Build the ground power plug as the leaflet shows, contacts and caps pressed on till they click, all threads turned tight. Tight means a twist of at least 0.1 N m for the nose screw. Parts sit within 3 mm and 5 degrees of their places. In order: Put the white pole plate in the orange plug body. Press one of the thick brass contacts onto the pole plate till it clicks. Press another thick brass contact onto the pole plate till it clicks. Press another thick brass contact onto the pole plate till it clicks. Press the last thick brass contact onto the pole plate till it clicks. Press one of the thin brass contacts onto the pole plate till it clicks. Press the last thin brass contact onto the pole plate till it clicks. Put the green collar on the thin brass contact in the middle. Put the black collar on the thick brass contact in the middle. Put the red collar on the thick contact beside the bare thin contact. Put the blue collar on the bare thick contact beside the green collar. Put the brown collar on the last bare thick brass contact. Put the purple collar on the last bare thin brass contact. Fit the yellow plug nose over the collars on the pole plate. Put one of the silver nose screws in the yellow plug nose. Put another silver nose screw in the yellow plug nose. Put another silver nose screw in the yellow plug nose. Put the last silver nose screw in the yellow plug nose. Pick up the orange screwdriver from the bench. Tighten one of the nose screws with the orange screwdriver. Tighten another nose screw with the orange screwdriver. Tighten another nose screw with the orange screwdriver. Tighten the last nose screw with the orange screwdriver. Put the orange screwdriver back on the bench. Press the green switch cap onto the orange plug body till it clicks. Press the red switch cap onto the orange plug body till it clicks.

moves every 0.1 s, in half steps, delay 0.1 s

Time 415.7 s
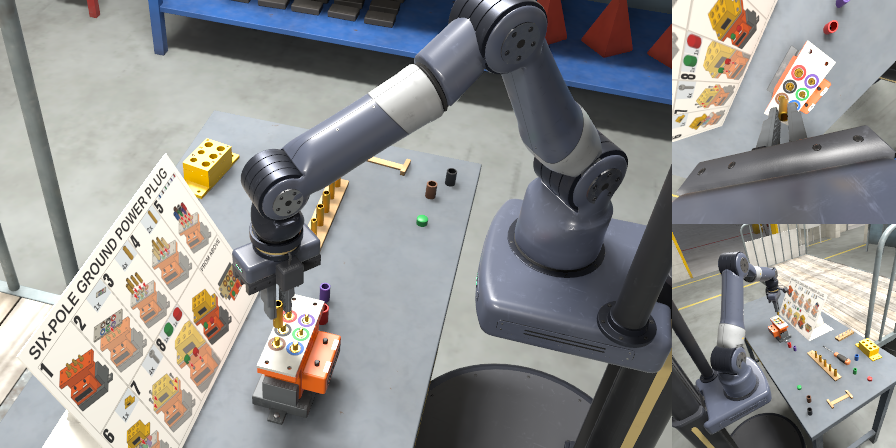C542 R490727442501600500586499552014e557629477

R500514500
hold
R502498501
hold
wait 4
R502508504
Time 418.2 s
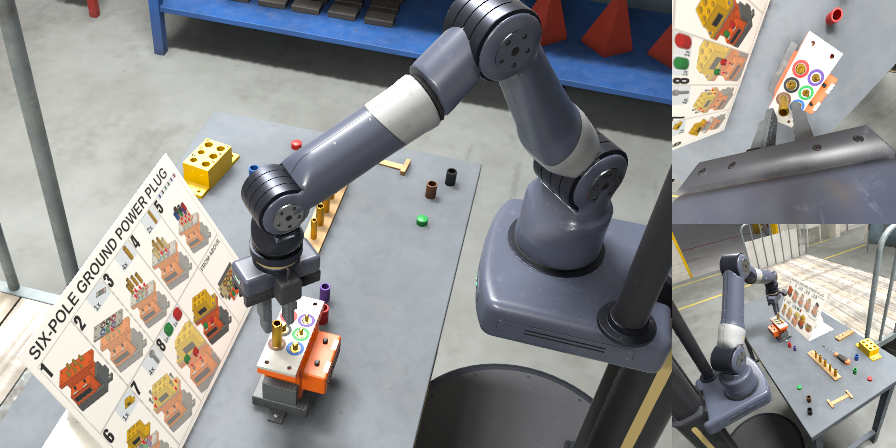C542 R490731441501600500587500549024e555630476

hold
R502500501500500500476
hold
hold
hold
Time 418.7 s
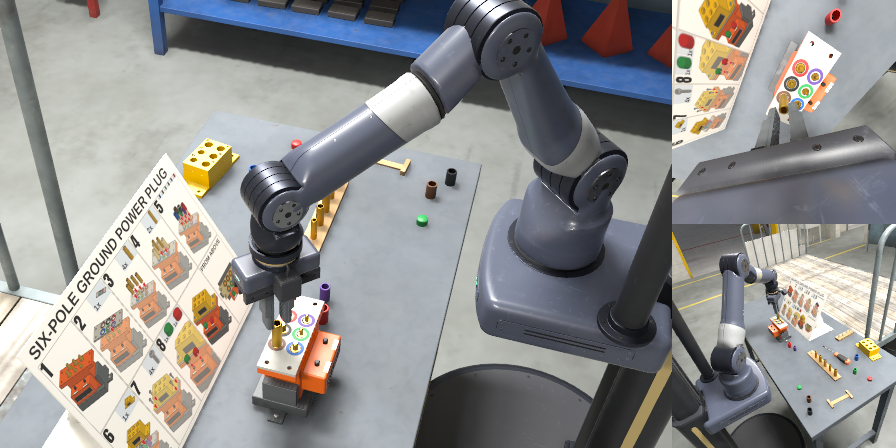C542 R490730441501600500587499549011e555630476

hold
hold
hold
R500504503
R502512501
R502518501
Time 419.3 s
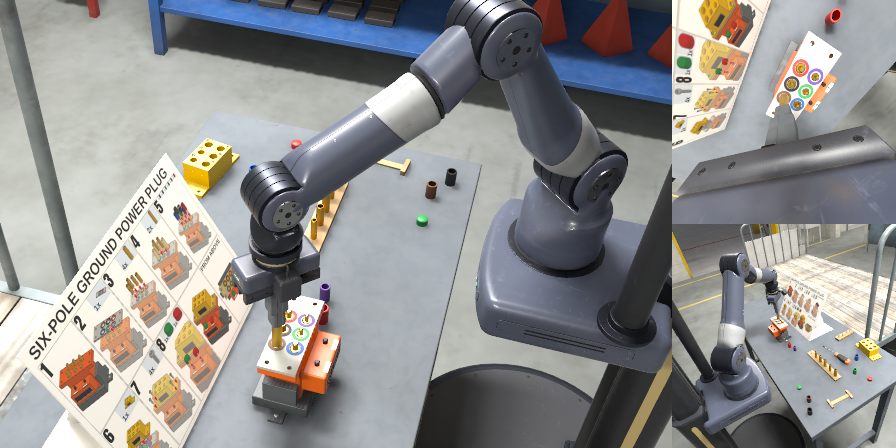C542 R490730441501600500587499549000e555630476

R503524502
R502528501
R502534501
R502536501
hold
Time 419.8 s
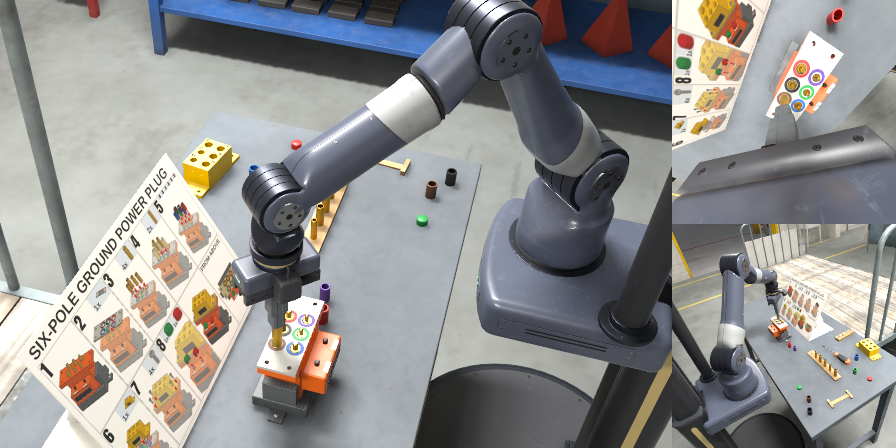C542 R490731441500600500587500549000e555631476

hold
R503520502
R503504502
R503488502
R502472504
R504466515
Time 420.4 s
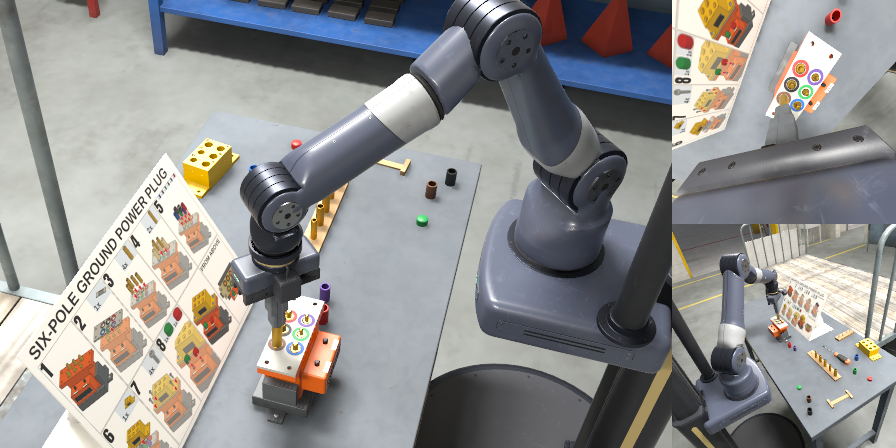C542 R490729441501600500587499549000e555631476

R506476535500500500531
R512498564
R514516591
R517524605
R517526608
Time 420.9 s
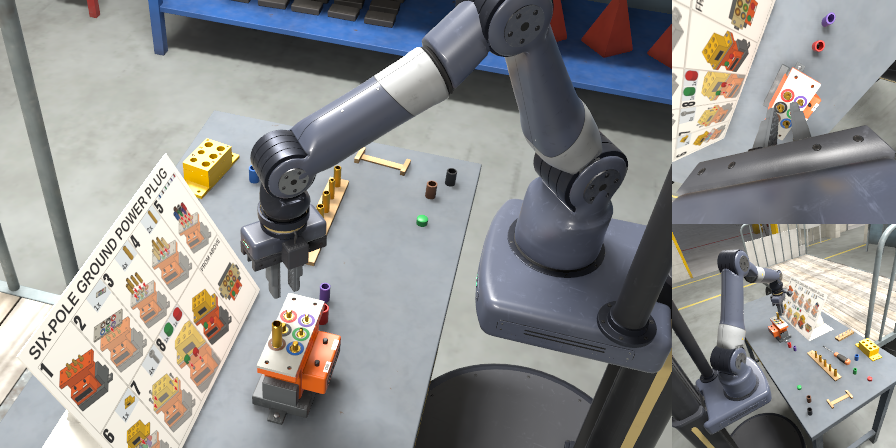C542 R492728457501600500587499549025e559626483

R517528608
R517528610
R516526609
R516528609
R517528608
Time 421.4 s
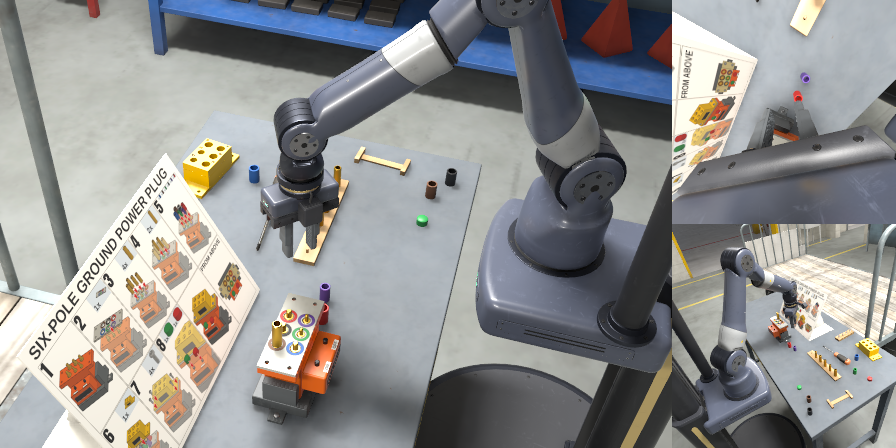C542 R497736486501600500587499549031e561623495

R517526608
R517526610
R517528610
R516528609
R517526605
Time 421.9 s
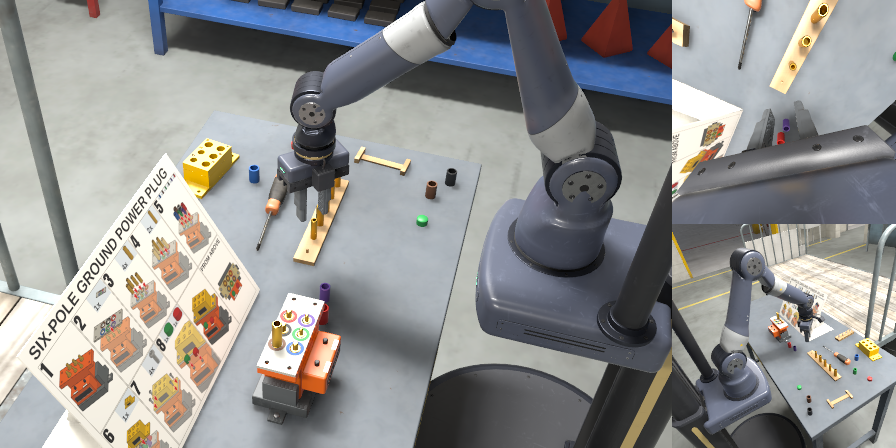C542 R502744516501600500587499549031e560623507

R515526594
R512526577
R507528548
R503526520
R502514504
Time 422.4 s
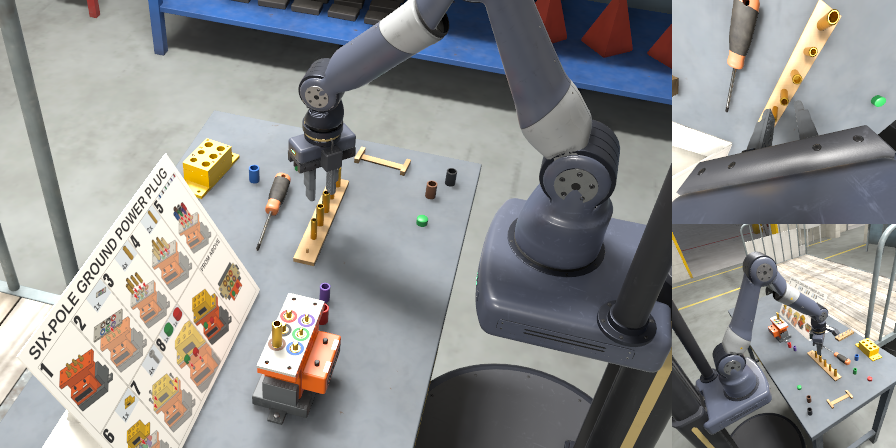C542 R505751536501600500587499549031e556627519

hold
hold
R500500500
R500500500499500502500
hold
hold
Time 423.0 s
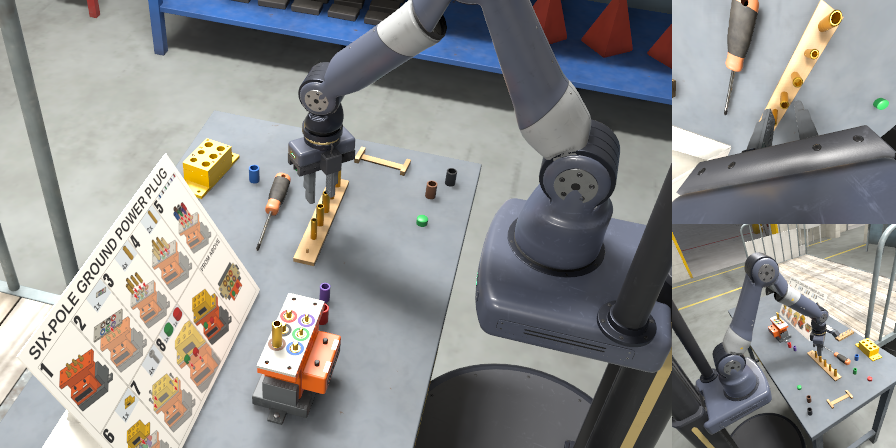C542 R505752536501600500587499549031e555628519

hold
R503508500
R503520500
R502534501
R502540501
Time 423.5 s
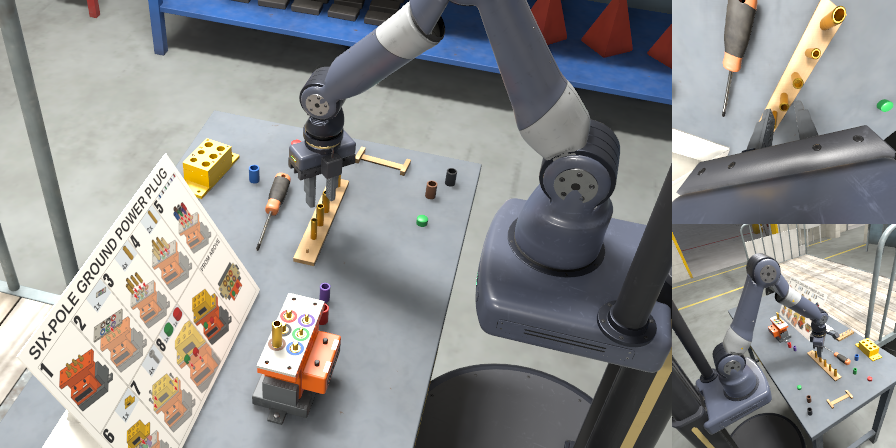C542 R505756536500600499587500549031e554629520

R502534501
R500520500
R503508500
hold
R502498501
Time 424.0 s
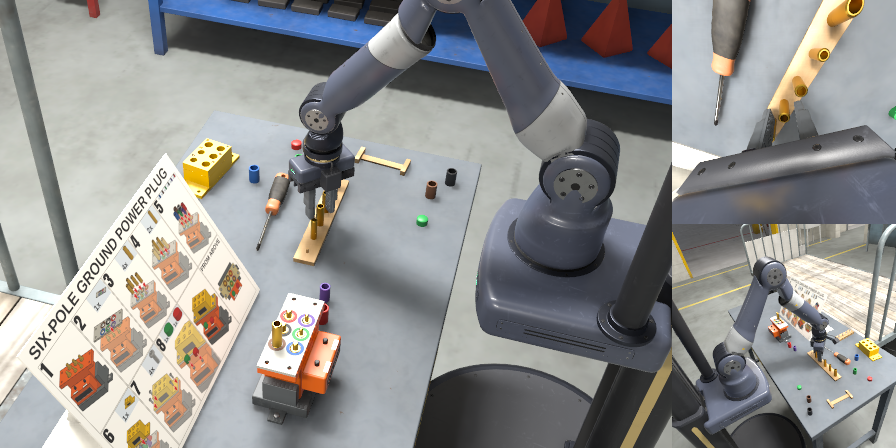C542 R505762536500600499587500549031e549632521

R500498500500500500476
hold
hold
R502500501
hold
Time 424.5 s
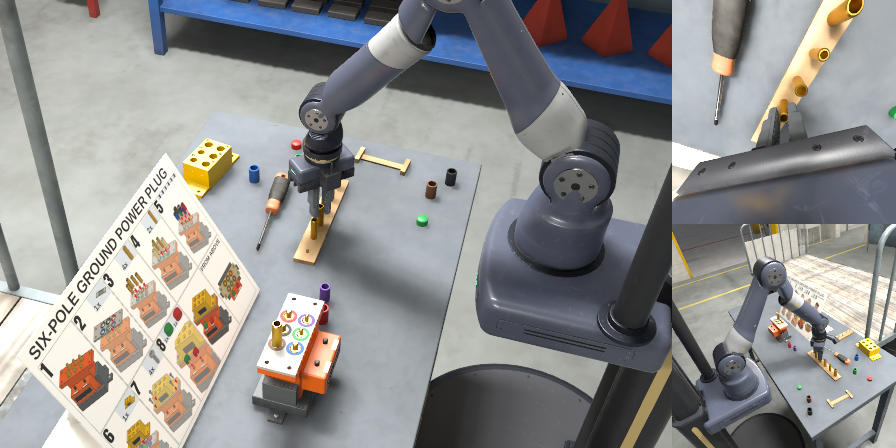C542 R505762536500600499587500549014e549632521

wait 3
R502488501
R503476500
R501458496
R500444487
R497438458
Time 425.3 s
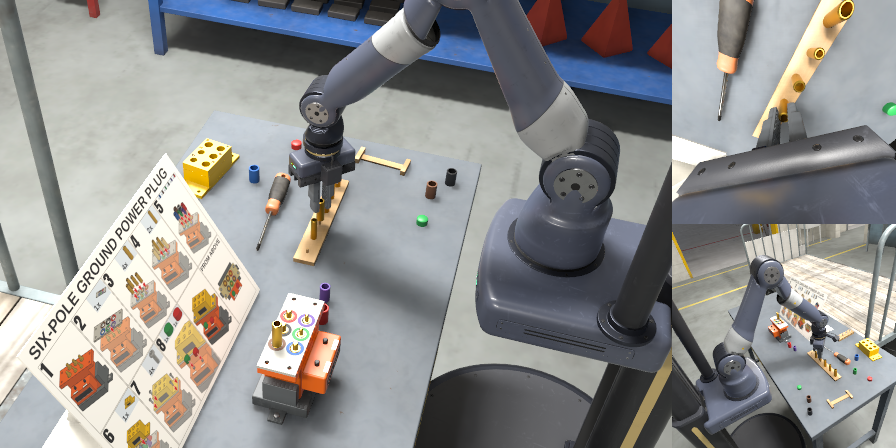C542 R505757535500600500587500549014e552630520

R494442425
R489452404
R487460398
R486462395
R488464396
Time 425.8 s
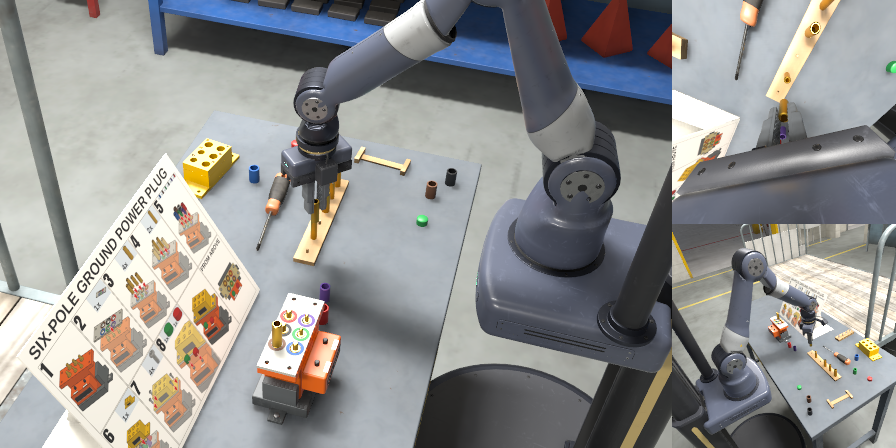C542 R502743516500600500587500549014e560623508

R488464396
R487464398
R489464397
R488466396
R488470396
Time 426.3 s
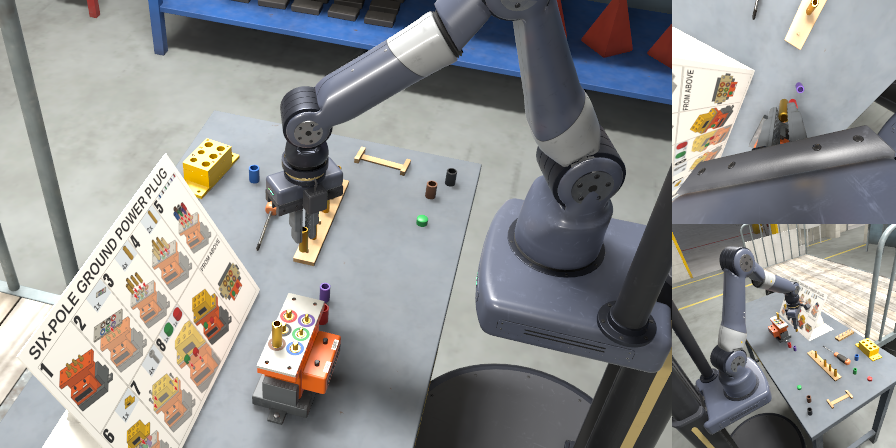C542 R498733487501600500587499549014e563621496

R488474396
R486478395
R487484398
R489492412
R492498431
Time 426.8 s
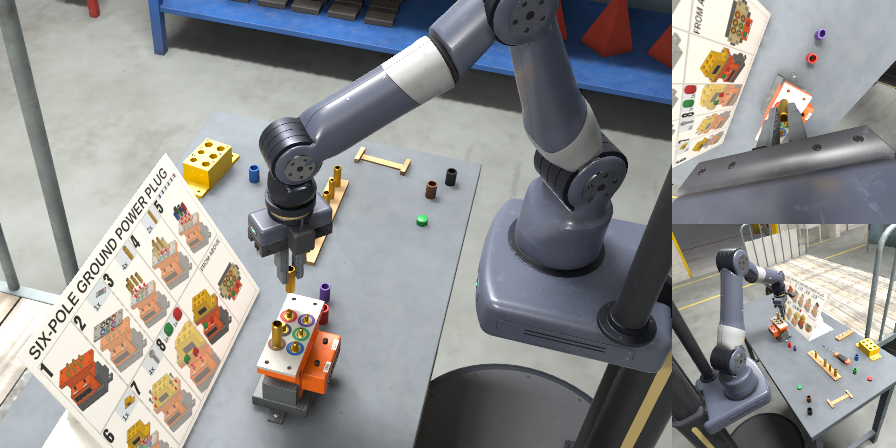C542 R493727458501600500587499549014e561624485

R497510460
R499518484
R500512497
R502504501500500500500
hold
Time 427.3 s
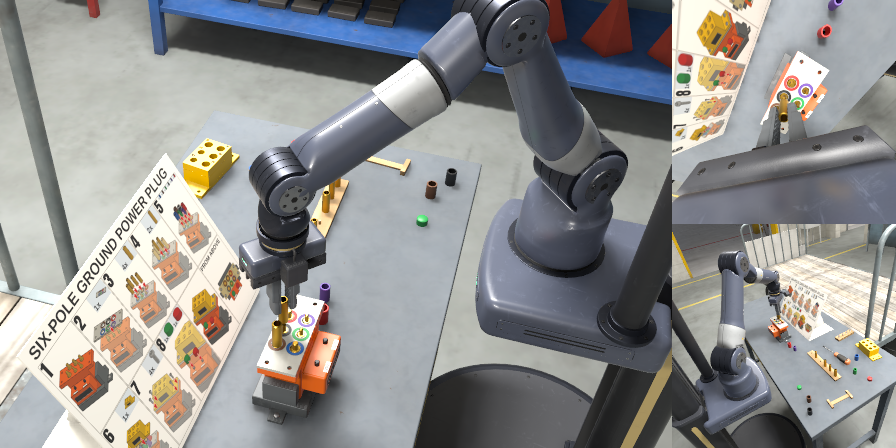C542 R492729448500600500587500549014e558628479

hold
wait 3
R500508503
R500518503
R500522503
R502520501
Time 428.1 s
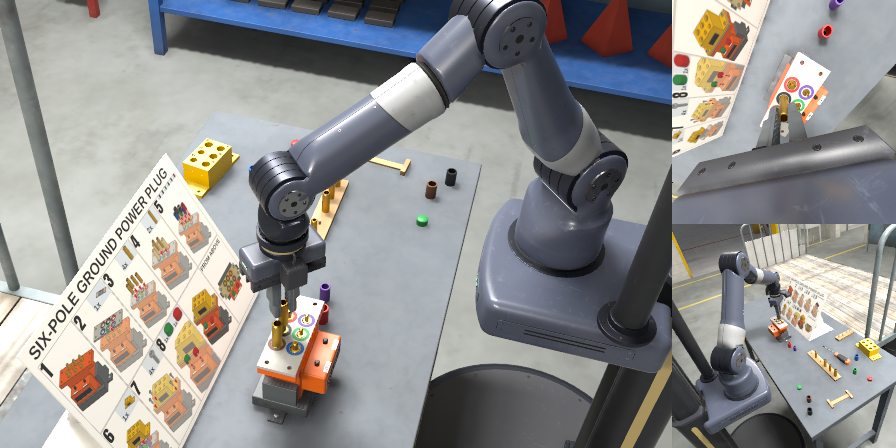C542 R492732448501600500587499549014e557628479

hold
R502502501
hold
hold
R502500501500500500510
hold
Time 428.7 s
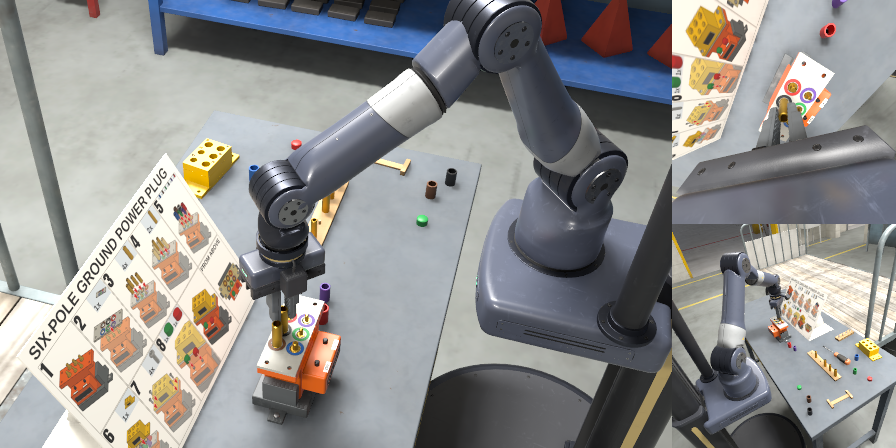C542 R492735448501600500587499549014e555629479

hold
hold
R503492502
R503480502
R502474501
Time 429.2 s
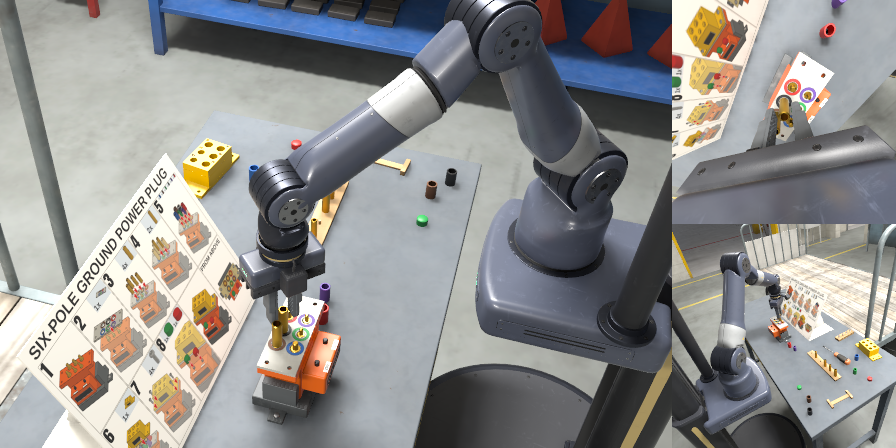C542 R492734448501600500587499549024e556629479

R502476501
R502484501
hold
hold
R502498501500500500477
hold
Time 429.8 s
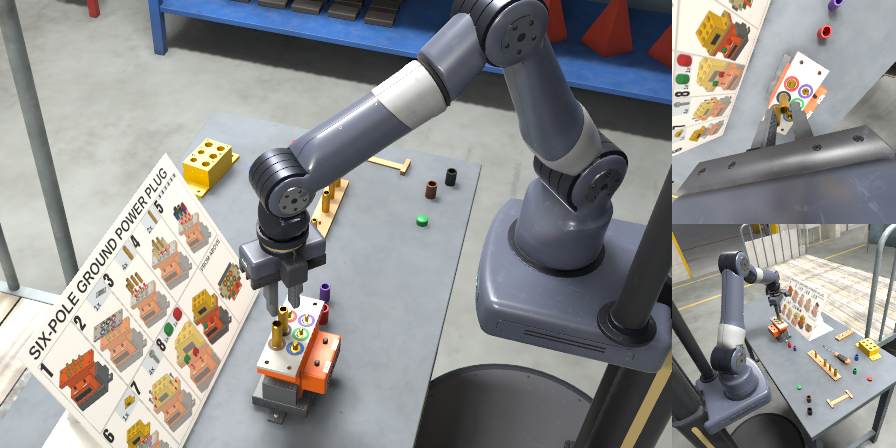C542 R492730448501600500587499549024e557628479

hold
hold
hold
hold
R500500503
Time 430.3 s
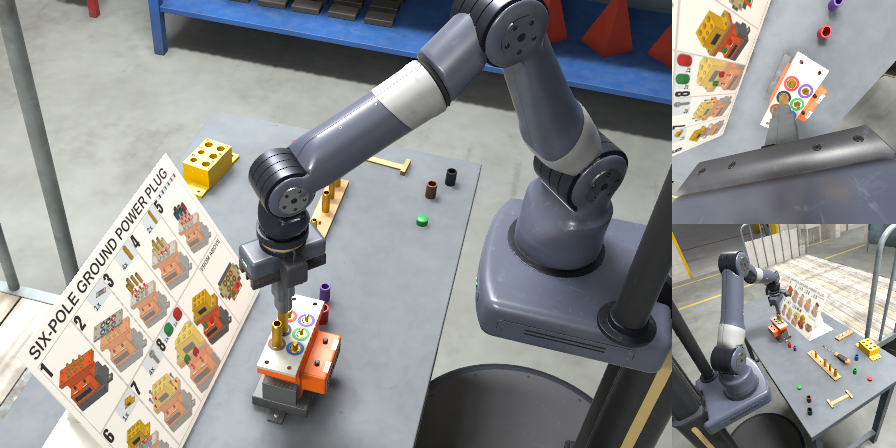C542 R492730448501600500587499549000e557628479

R500506503
R502512501
R503516502
R503524502
R503530502
